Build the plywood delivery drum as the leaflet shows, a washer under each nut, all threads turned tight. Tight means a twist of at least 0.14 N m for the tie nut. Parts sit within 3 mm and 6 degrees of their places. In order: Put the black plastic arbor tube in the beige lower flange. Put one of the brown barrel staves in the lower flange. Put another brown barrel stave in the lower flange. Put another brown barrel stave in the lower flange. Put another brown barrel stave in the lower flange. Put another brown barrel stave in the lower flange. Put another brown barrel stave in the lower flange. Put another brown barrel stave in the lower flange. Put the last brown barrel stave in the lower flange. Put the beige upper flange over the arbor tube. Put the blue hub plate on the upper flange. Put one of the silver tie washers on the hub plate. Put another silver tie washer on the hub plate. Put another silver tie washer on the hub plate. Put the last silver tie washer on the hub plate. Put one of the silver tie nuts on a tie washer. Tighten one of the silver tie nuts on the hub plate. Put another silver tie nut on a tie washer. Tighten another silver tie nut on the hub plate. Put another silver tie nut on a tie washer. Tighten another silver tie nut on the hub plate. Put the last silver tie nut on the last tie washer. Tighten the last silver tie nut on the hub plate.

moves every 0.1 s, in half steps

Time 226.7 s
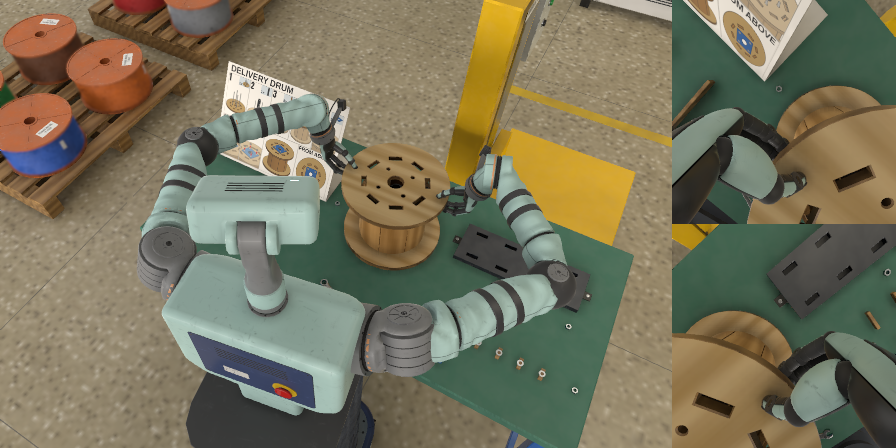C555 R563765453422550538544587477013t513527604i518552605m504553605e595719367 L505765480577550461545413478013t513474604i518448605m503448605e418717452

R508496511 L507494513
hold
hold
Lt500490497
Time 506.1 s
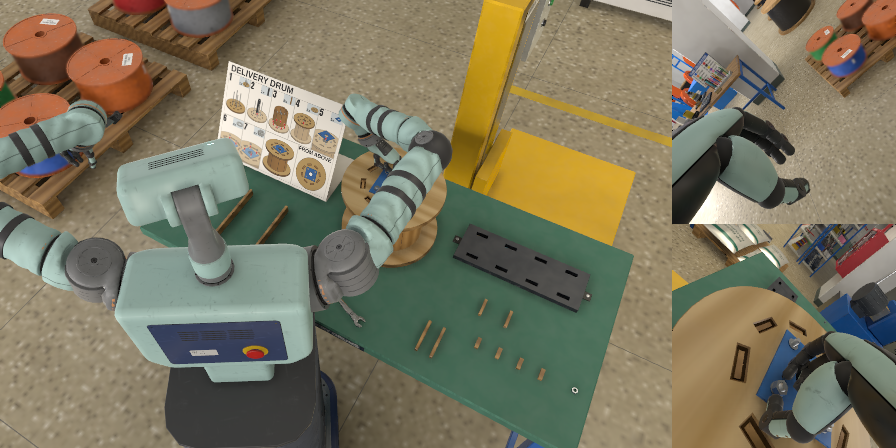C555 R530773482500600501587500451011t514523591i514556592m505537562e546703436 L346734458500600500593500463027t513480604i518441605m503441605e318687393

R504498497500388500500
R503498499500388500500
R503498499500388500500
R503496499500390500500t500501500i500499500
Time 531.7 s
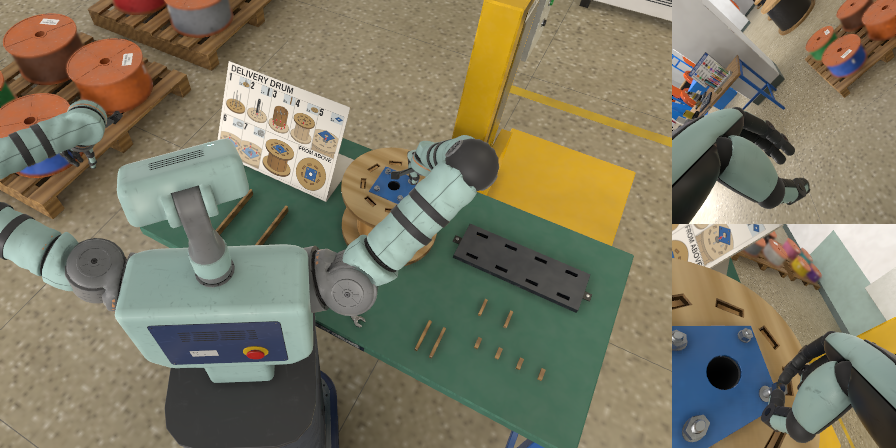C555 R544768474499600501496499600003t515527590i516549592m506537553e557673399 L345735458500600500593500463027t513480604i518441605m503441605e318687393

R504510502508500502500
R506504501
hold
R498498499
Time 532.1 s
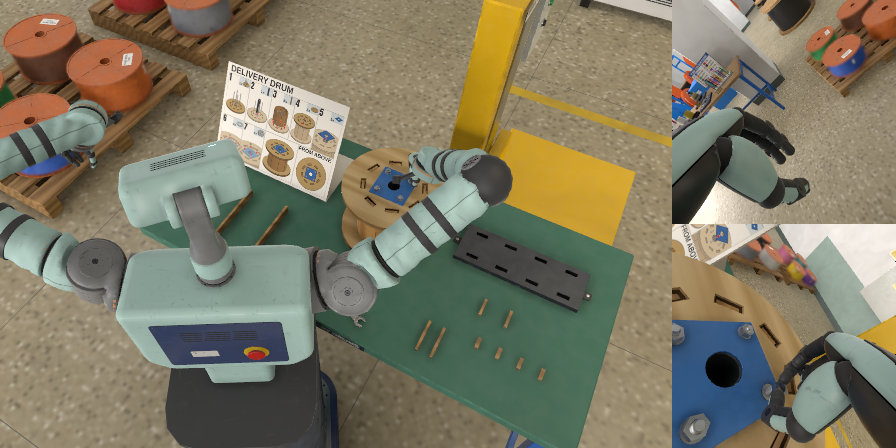C555 R545770475499600504496496600003t515527590i516549592m506537553e562679397 L346734458500600501593500463027t513480604i518441605m503441605e318687393

hold
hold
hold
hold
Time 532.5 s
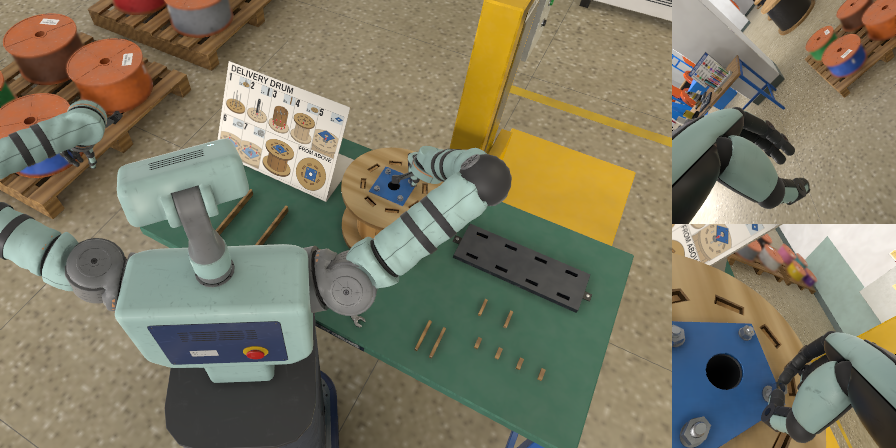C555 R545770475499600504496496600003t515527590i516549592m506537553e562679397 L346734458500600500593500463027t513480604i518441605m503441605e318687393

R502498496
hold
hold
hold
R499496497
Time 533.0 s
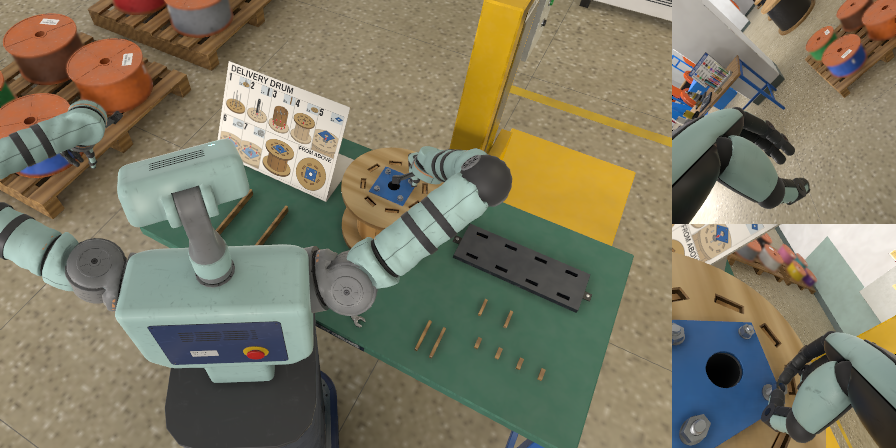C555 R545770475499600504496496600003t515527590i516549592m506537553e562679396 L346734458500600500593500463027t513480604i518441605m503441605e318687393

R497496496
R499498497
hold
R500500500
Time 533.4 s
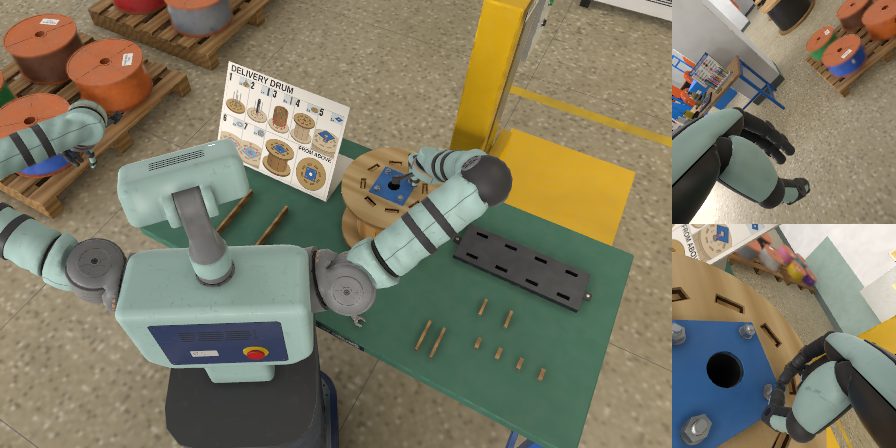C555 R545771475499600504496496600003t515527590i516549592m506537553e562679396 L346734458500600501593500463027t513480604i518441605m503441605e318687393

hold
R500498500
hold
R501498498
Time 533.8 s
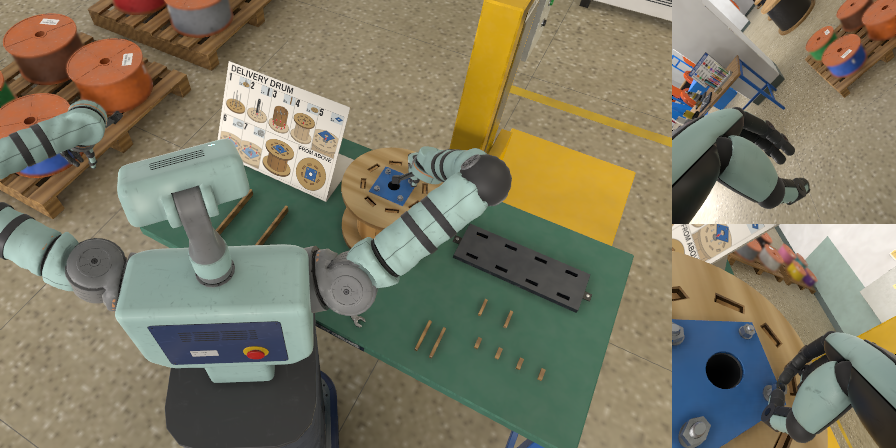C555 R545771475499600504496496600003t515527590i516549592m506537553e562679397 L346734458500600500593500463027t513480604i518441605m503441605e318687393

R502500496
R500502496
R499502497
R499502497
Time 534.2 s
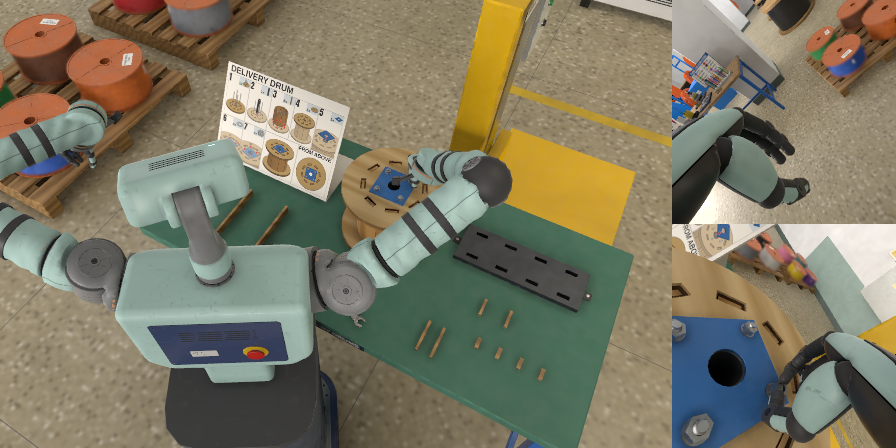C555 R545772475499600504496496600003t515527590i516549592m506537553e562680397 L346734458500600501593500463027t513480604i518441605m503441605e318687393

R501502498
Rt501505498i501493496m500501499
R501500498
hold
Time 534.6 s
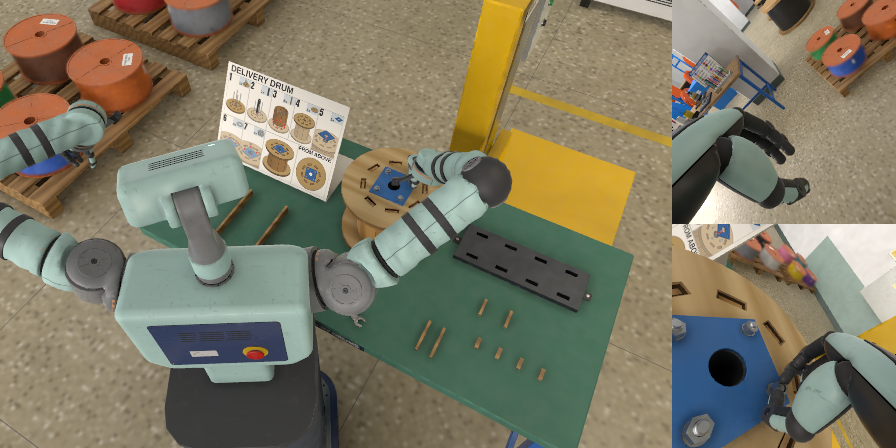C555 R545772475499600504496496600003t516527590i516548591m506538553e562681397 L346734458500600501593500463027t513480604i518441605m503441605e318687393

hold
R500498496498524499500t500507498i501493496
R500498496496550498500t500510496i502490494m500500501
R500498496497570501500t500511496i502489494
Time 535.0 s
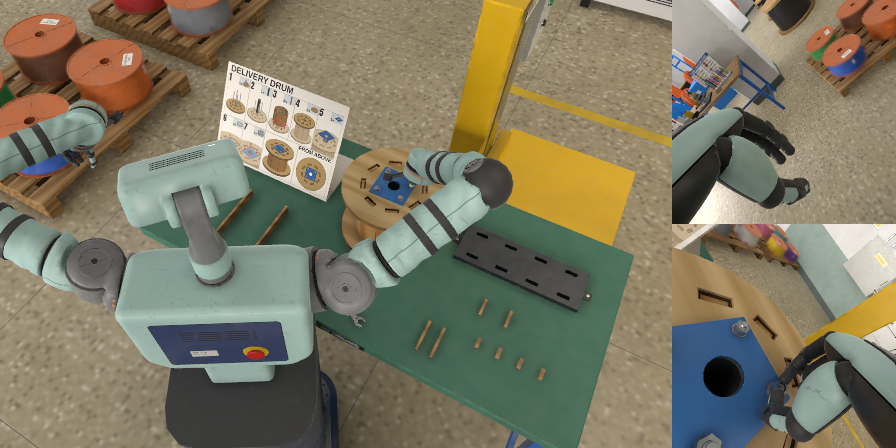C555 R545773475500600503521498598003t516528590i515548591m506538553e563682397 L346734458500600500593500463027t513480604i518441605m503441605e318687393

R500498496497584501500
R497498496497594501500
R497498496497598501500
R497498496497596501500t502509496i498490494m500500499
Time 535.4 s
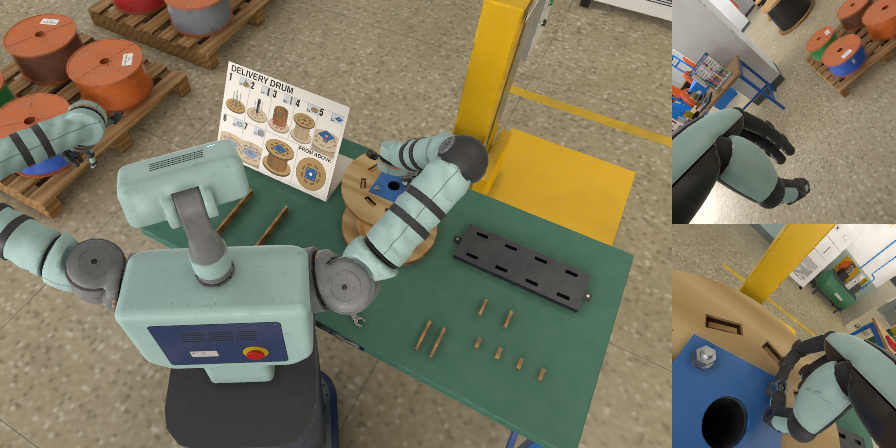C555 R545772474500600501580500560003t514528591i520548591m506538553e553679409 L346734458500600501593500463027t513480604i518441605m503441605e318687393

R497498496498588499500t503508497i498491495e454510555
R499498497500554500500i497492495
R499498497500520500500t503505498
Rt500502499i500498499
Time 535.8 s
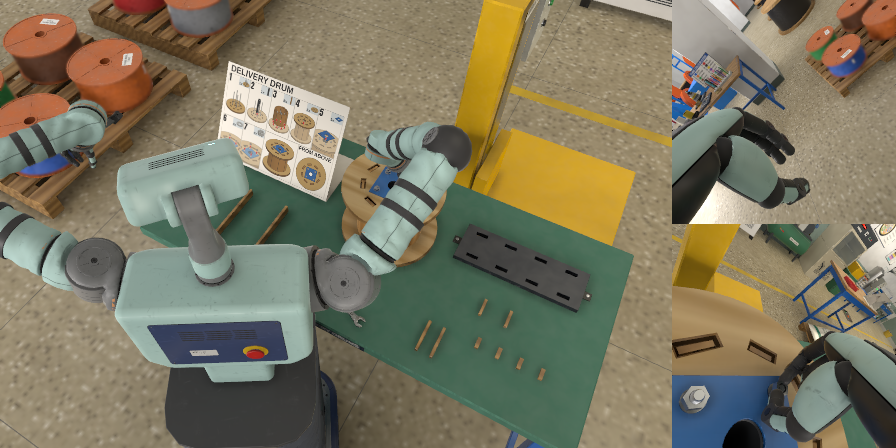C555 R545773474500600500595500530004t516527591i515548591m506538552e547680416 L346734458500600500593500463027t513480604i518441605m503441605e318687393

Rt498500500i504500500
Rt498499500i505501500
Rt499498500i503502500
Rt499497500i501502500
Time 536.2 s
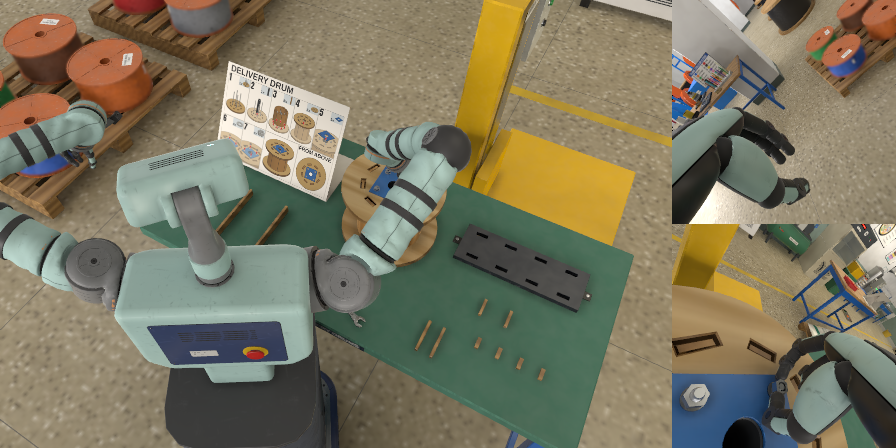C555 R545772474500600500595500530006t514525591i520550592m506538552e547680416 L346734458500600501593500463027t513480604i518441605m503441605e318687393

Rt499495500i499507500m500499503
Rt500497500i497506500m500499505
Ri497505500
Rt501500500i496502500m500500505
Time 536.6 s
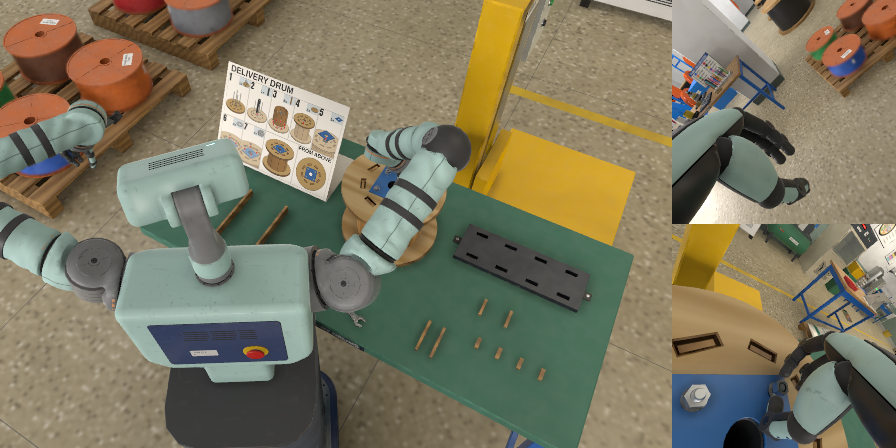C555 R545773474500600500595500530012t514522591i518556592m506537557e547680416 L346734458500600500593500463027t513480604i518441605m503441605e318687393

Rm500500505
Ri498500500
Rm500500503
Ri499500500
hold
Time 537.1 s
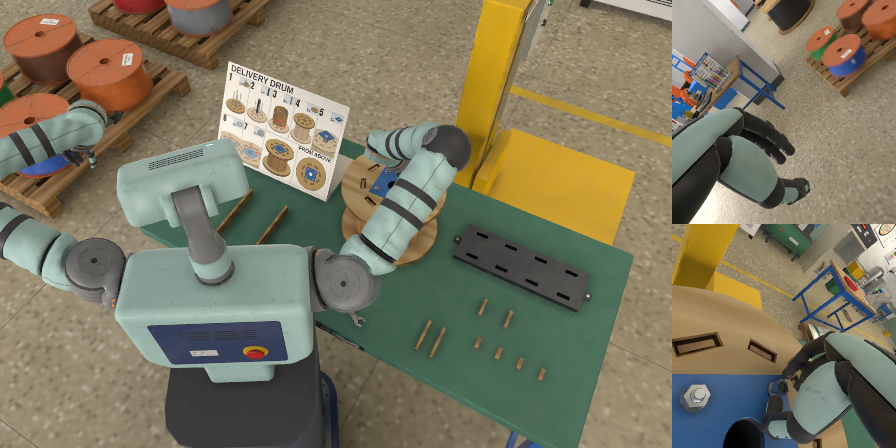C555 R545773474500600500595500530012t514522591i515557592m506537562e547680416 L346734458500600500593500463027t513480604i518441605m503441605e318687393

R501494498
R501474498e508494488
R501450498
R499440497
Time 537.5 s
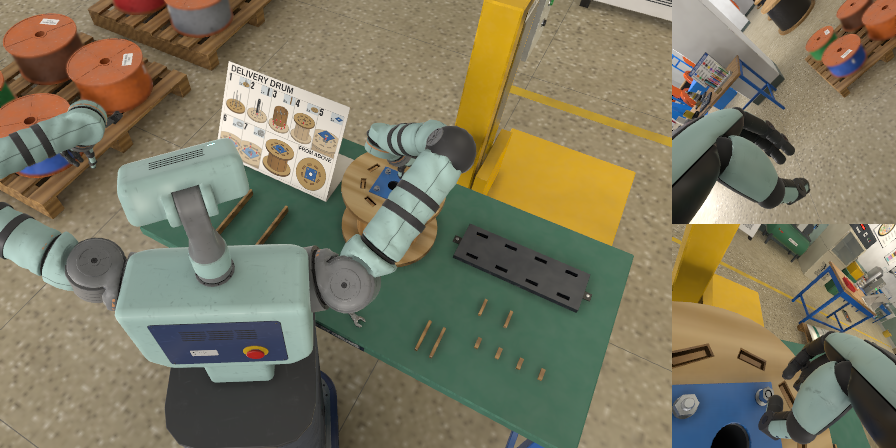C555 R545765474500600501595500530012t514522591i514557592m506537562e549678413 L346734458500600500593500463027t513480604i518441605m503441605e318687393

R500438496
R500444496
R501454498
R500474500
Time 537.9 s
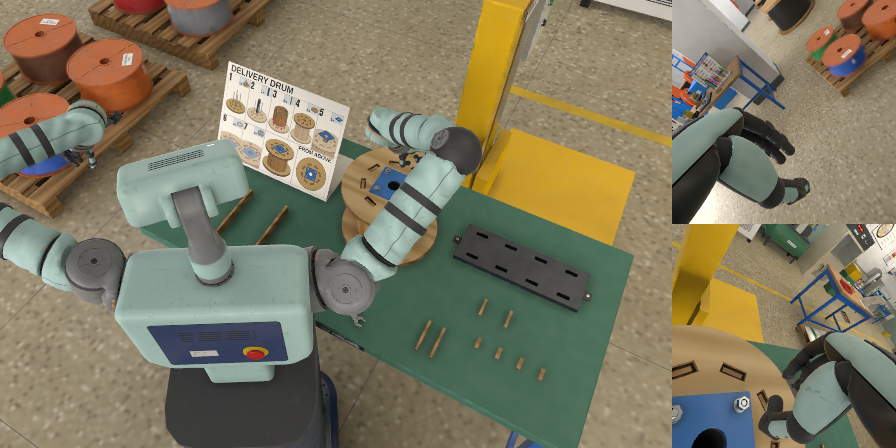C555 R545755474500600501595500530012t514522591i514557592m506537562e549673408 L346734458500600501593500463027t513480604i518441605m503441605e318687393

hold
hold
hold
hold
R505492496
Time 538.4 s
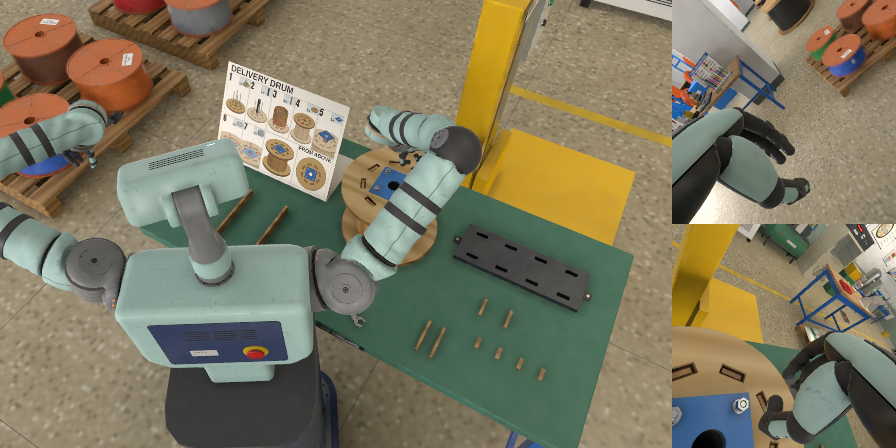C555 R545755474500600500595500530012t514522591i514557592m506537562e549673408 L346734458500600500593500463027t513480604i518441605m503441605e318687393

R513486496501496498500
R525478495501494498500
R538468492502492496500e516490470
R548460489502490496500e516486461
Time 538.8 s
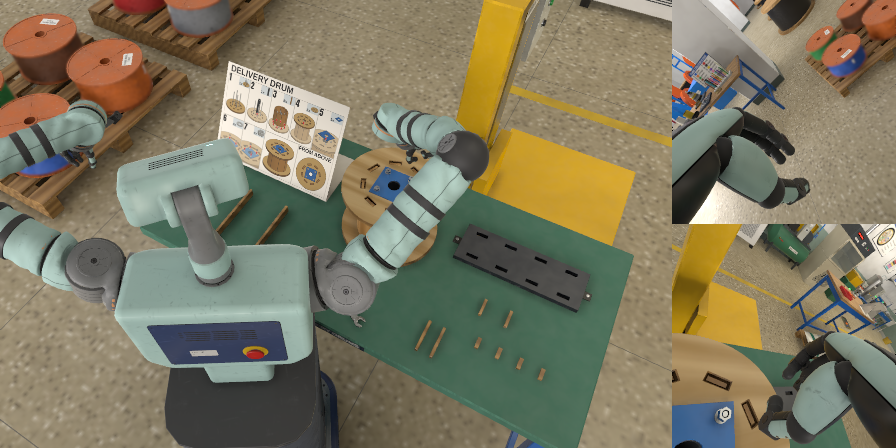C555 R550750474502600501594498534012t514522591i514557592m506537562e552672403 L346734458500600500593500463027t513480604i518441605m503441605e318687393

R556460484500486496500e522488453
R558462478499484497500e527494447
R557468476498480499500e529500443
R551478475498476499500e534510443
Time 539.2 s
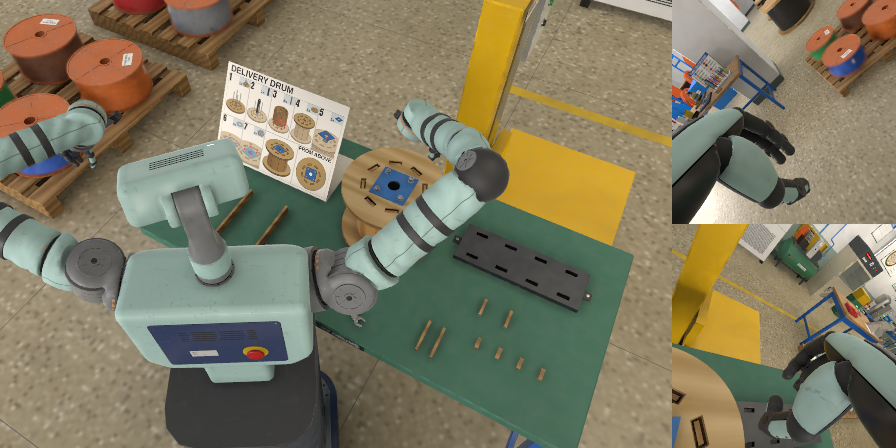C555 R563742470503600501589497546012t514522591i514557592m506537562e559671390 L346734458500600500593500463027t513480604i518441605m503441605e318687393

R541490476497474501500e536522447
R528504481498468504500e535532453
R511516488497464505500e535540462
R491524495495460504500e535546475
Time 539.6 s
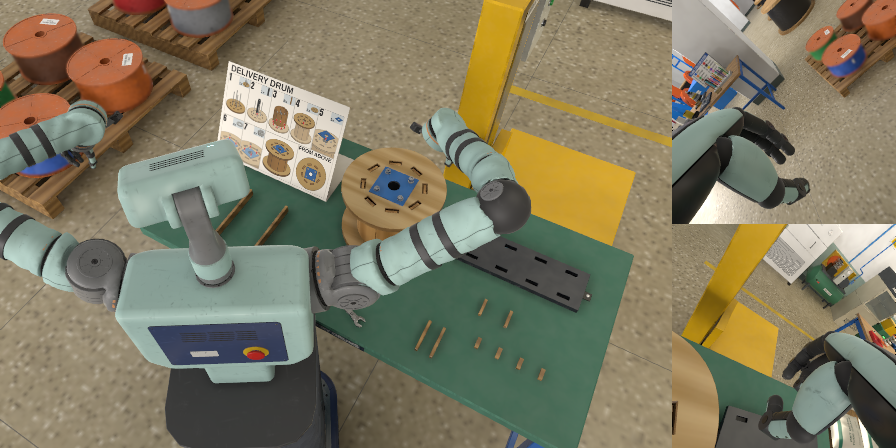C555 R569743466499600500575501566012t514522591i514557592m506537562e567678380 L346734458500600500593500463027t513480604i518441605m503441605e318687393

R475528505498454504500e532552490
R460530513498452504500e528552498
R448528518499452502500e521548511
R443524520502454501500
